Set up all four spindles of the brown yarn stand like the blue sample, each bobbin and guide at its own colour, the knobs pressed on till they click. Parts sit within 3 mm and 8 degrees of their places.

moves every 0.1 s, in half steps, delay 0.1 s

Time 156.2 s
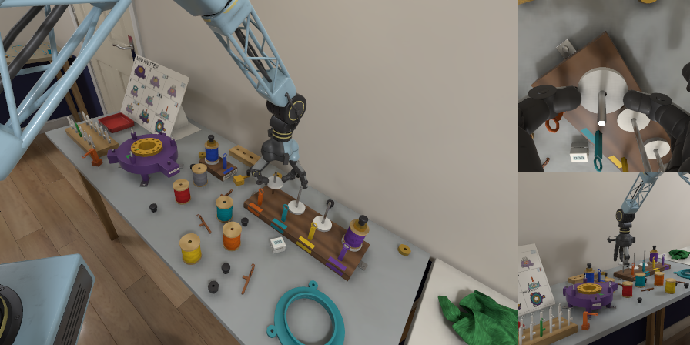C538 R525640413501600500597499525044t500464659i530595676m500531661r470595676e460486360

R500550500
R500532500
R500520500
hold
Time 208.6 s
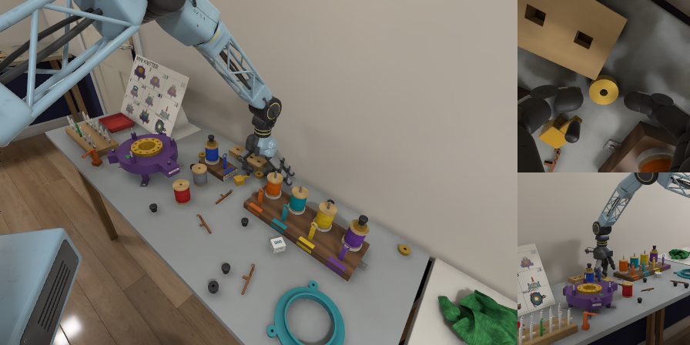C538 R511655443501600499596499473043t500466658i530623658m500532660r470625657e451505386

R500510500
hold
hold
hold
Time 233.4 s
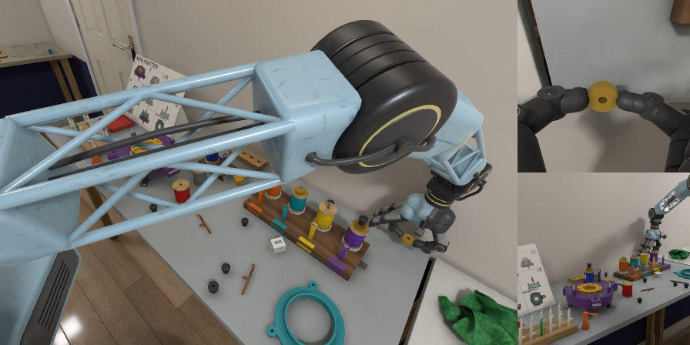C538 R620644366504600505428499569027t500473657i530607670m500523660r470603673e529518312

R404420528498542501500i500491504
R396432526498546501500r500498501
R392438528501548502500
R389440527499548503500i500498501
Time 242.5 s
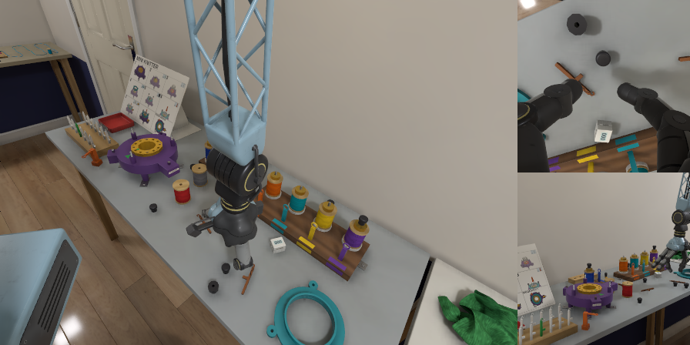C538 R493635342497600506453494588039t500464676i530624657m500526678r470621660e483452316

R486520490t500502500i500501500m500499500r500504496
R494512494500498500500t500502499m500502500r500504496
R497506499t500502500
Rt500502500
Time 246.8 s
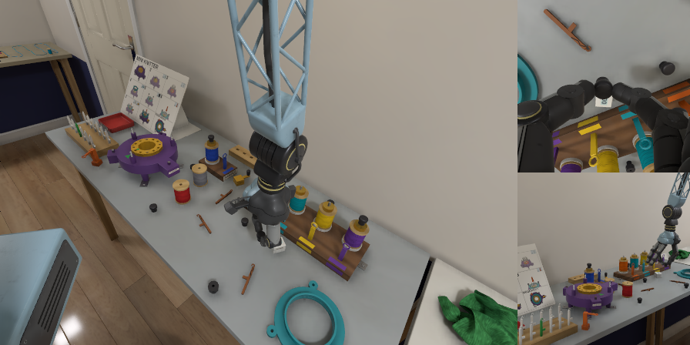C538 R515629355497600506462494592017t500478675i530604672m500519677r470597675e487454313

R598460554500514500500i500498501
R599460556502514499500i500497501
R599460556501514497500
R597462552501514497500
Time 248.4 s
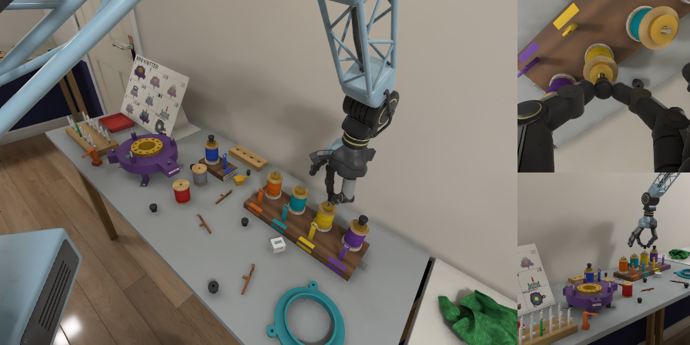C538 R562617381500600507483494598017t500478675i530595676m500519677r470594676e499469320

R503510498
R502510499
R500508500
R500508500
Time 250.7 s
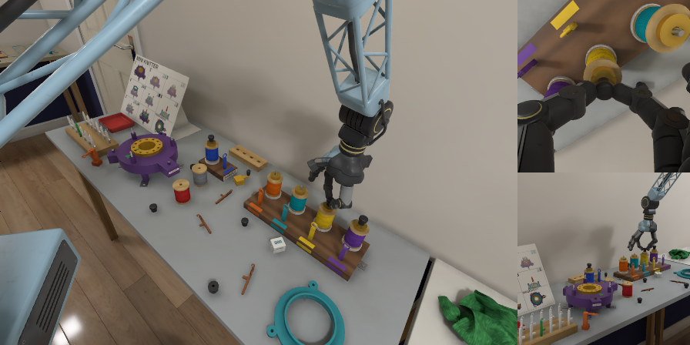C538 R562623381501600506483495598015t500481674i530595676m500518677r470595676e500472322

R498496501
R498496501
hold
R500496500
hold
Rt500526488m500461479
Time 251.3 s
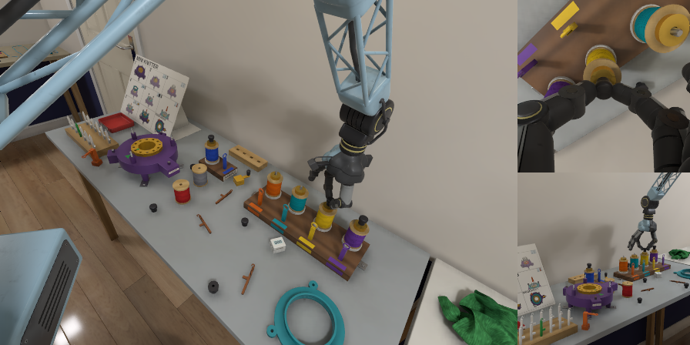C538 R562622381500600505483495598015t500480675i530595676m500518677r470595676e500471322

Rt500509497m500486495
R500498500t500499500m500500501
R500500500m500501500
Rt500500499
Rt500500499m500500499
Rt500498499m500502499
Rt500497500m500503500
Rt500497500m500503500
R496490500i500507497r500507497
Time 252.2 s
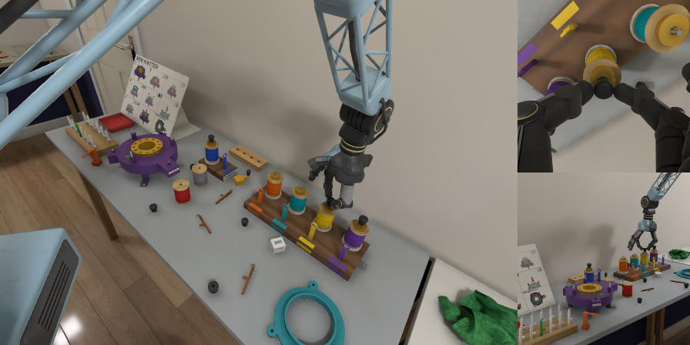C538 R562622381500600505483495598024t500475675i530595676m500522677r470595676e500471322

R490480499t500498501i500518490m500502501r500518490
R465472501500494500500t500498501i500520488m500502501r500520489
R439474501500488500500i500518488m500502501r500518488
R408488501500480500500i500513490r500514490
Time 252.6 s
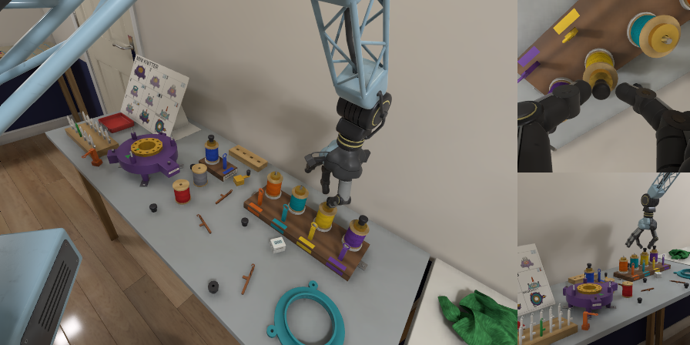C538 R558618381500600505481495598028t500473675i530612667m500524678r470613667e498468321

R391500500499478503500i500510493m500501500r500509492
R380510500499476503500t500499500i500506495r500506495
R381510502499476503500i500504497r500503497
R380512500499476503500
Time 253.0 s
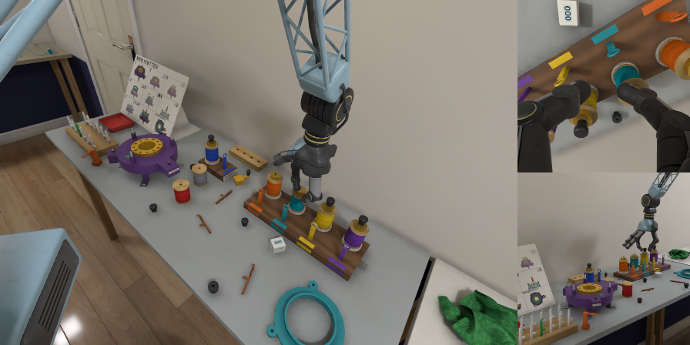C538 R536618381499600506465494594030t500473675i530623658m500525678r470623658e490460321

R382516501499476503500r500501499
R387528501499476503500
R397540501499480503500
R420554501499484503500
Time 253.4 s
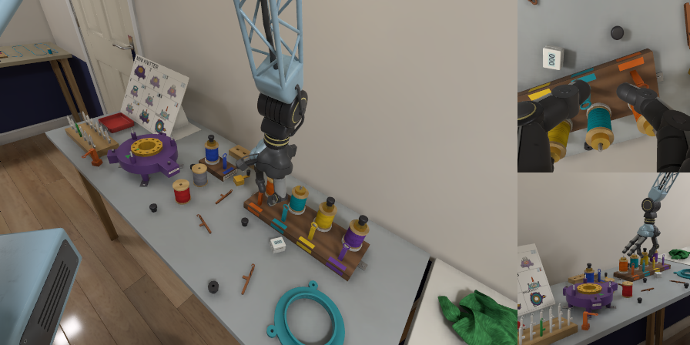C538 R513623382497600505450494587030t500472675i530625657m500525678r470625657e482456323

R443562500499488503500
R469560500
R483552499
R493536500500498500500
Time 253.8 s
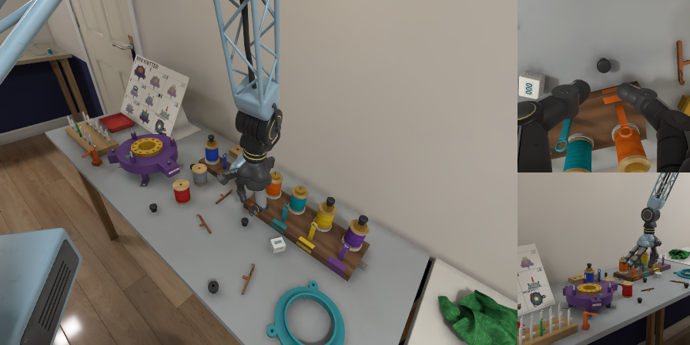C538 R502636382495600504445494583030t500472675i530625657m500525678r470625657e483462332

R497522499
R500510500
hold
hold
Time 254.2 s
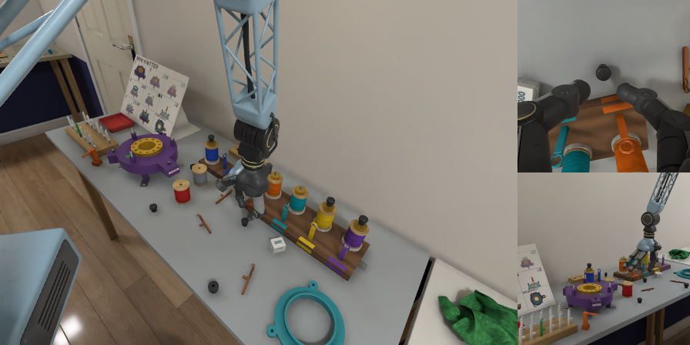C538 R502639382495600504444494582030t500472675i530625657m500525678r470625657e484464334

hold
R498504501
R497510502
R497522502502500499500
R498532504
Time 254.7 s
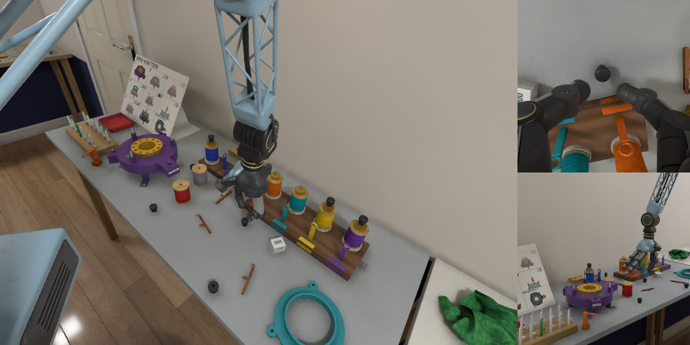C538 R501640382496600504444494582030t500472675i530625657m500525678r470625657e485465335

R498538501
R498538501
R498530501
R498524501
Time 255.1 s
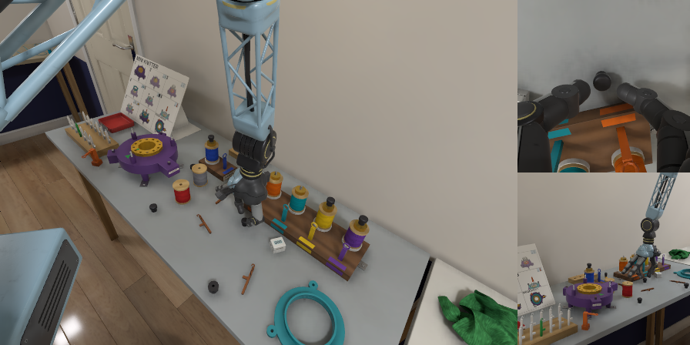C538 R501648382496600505444494582030t500472675i530625657m500525678r470625657e487470339

R501516502
R502510499
R500504500
hold
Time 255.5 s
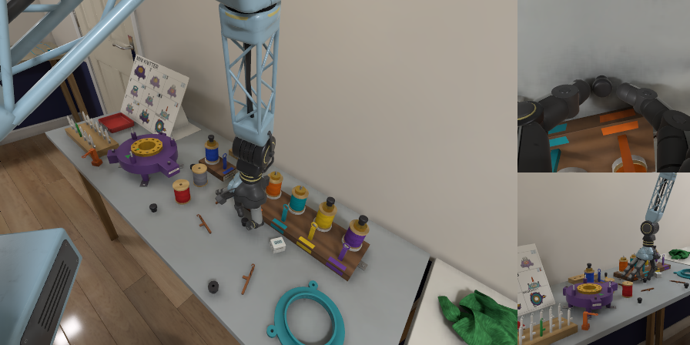C538 R501651382496600505444494582030t500472675i530625657m500525678r470625657e488472341

hold
hold
R501502497t500501500m500498500
R500504496501500502500t500504500m500495500
hold
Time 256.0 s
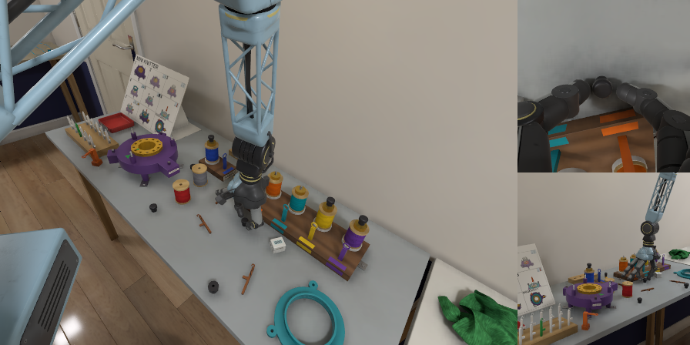C538 R501651382496600505444494582029t500472675i530625657m500525678r470625657e488473341

Rt500504500m500495500
Rt500504500m500495500
Rt500504500m500495500
Rt500501500m500498499
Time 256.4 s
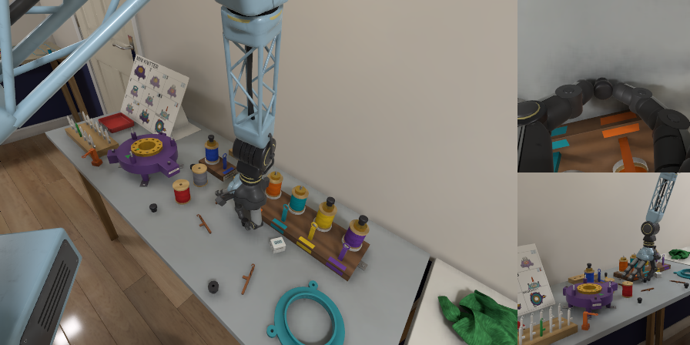C538 R501651382495600505444493582020t500477676i530625657m500520678r470625657e489473340

Rt500503499i500498501m500494497r500497503
Rt500506498i500494505m500489496r500493506
Rt500507497i500493506m500488495r500493506
Rt500508497i500492506m500488496r500492506
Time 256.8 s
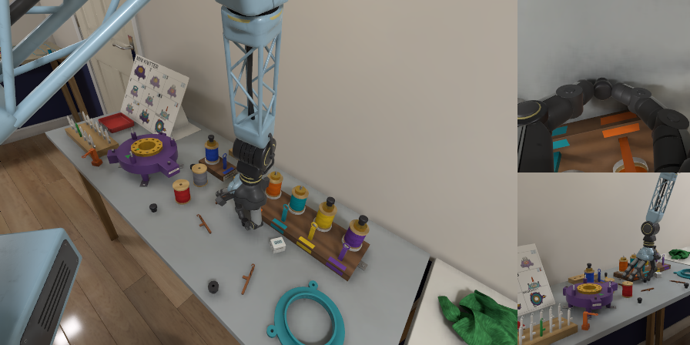C538 R501651382495600505444493582018t500477676i530621660m500518677r470621660e489473340

Ri500492506r500492506
R500498500i500492506r500492506
R500486500i500492505r500492505
R500470500i500492505r500492505
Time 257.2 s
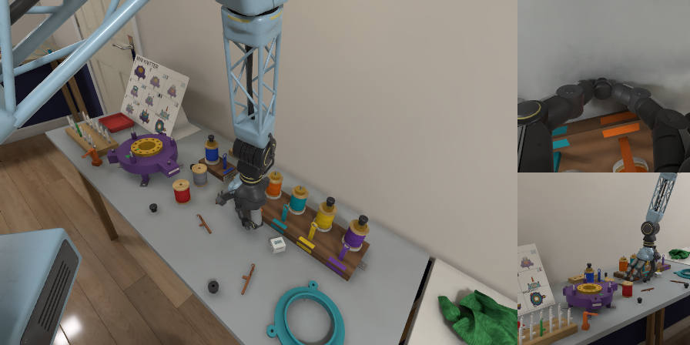C538 R501651382495600505444493582018t500477675i530612667m500518677r470612667e489473340

R506442501500502500500i500492505r500492505
R514418503500506500500i500492505r500492505
R534398512500510500500i500492505r500492505
R554396518500516500500
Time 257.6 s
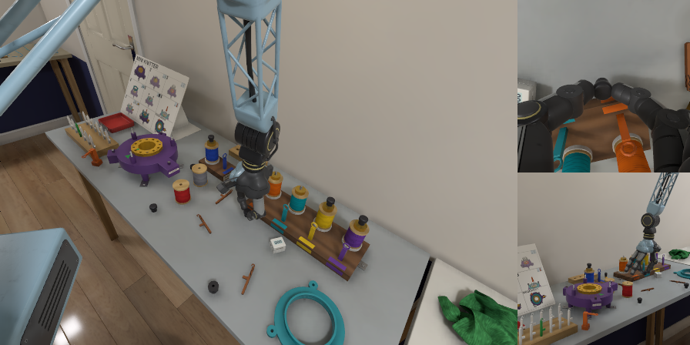C538 R504635383496600506447493584018t500477675i530601674m500518677r470601674e484462331

R576406527500522500500
R592422534499528498500
R604438538499530498500
R607450539500532500500
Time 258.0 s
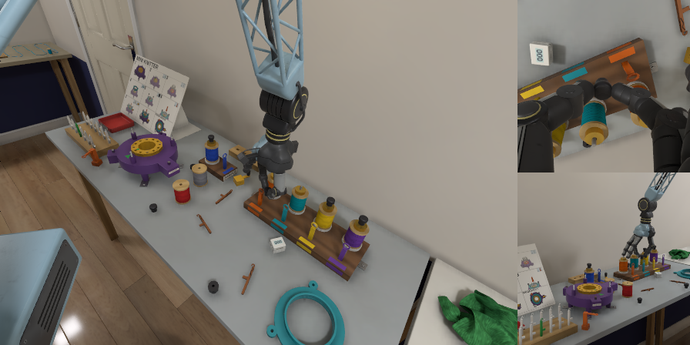C538 R519620388498600506460494592018t500477675i530598676m500518677r470598676e483457326

R601460536500530500500
R590470533499526498500
R566494527499520498500
R547516518499514498500
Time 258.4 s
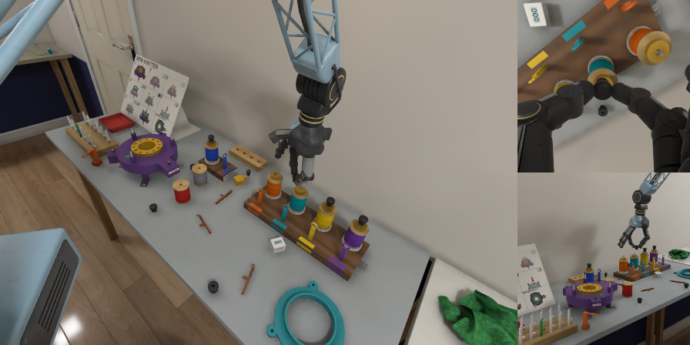C538 R540613396499600505481494598018t500477675i530598676m500518677r470598676e487462328

R526526507
R508520502502502499500
R500510500
hold
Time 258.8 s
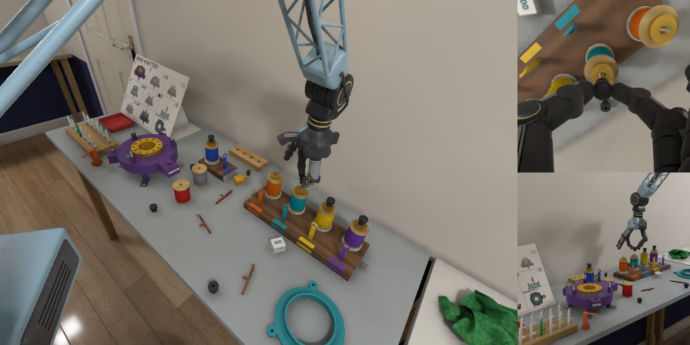C538 R543617397499600506484494599018t500477675i530598676m500518677r470598676e489466330

hold
hold
R498500501
R498504501497500499500
R498508504
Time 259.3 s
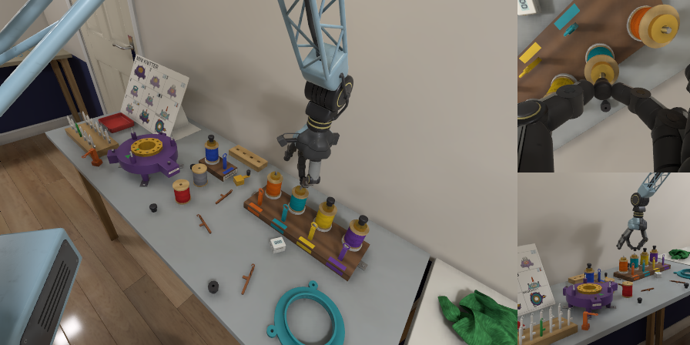C538 R543617397499600506484494599018t500477675i530598676m500518677r470598676e489466331

R498510504497500499500
R498510501
R500510500
R500510500
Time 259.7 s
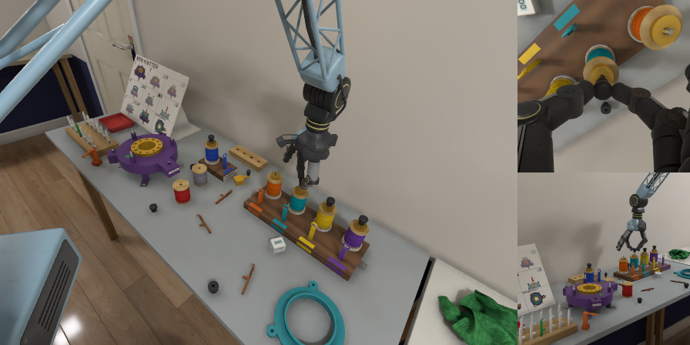C538 R543619397500600504484496599018t500477675i530598676m500518677r470598676e489467333

R500508500
R499508498
hold
hold
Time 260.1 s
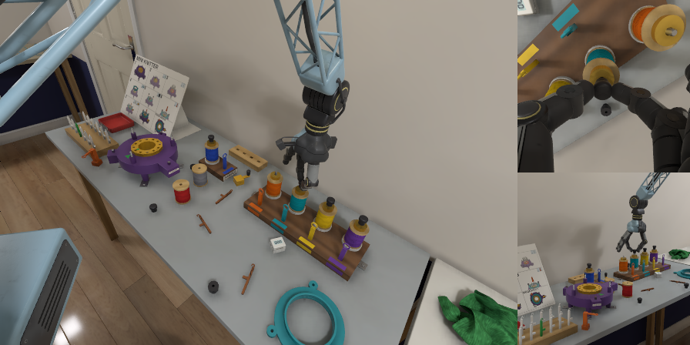C538 R543621397500600504484496599018t500477675i530598676m500518677r470598676e490468333

R500500500
hold
Rt500511496i500502498m500484494r500502498
R500504500t500522491i500504497m500468485r500504497
R500508500t500534483i500503498m500453471r500503498
R500514500t500535481i500499500m500451468r500499500
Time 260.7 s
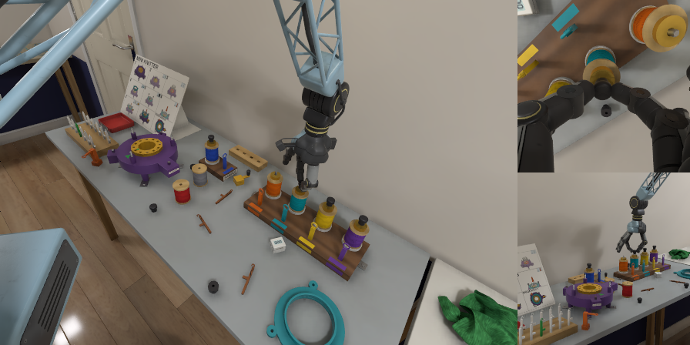C538 R543622397500600504484496599016t500478675i530600674m500517677r470600674e490468333

R497518499t500535481i500496502r500496502
R497522499i500495502m500451468r500495502
R497528499i500496502
R497530499t500533483m500450467
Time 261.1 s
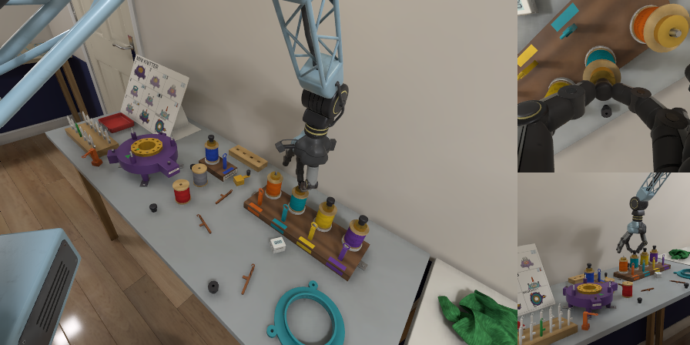C538 R543623397500600504484496599015t500480674i530596675m500518677r470596675e491469334

R497528499499500503500
R498530501
hold
hold
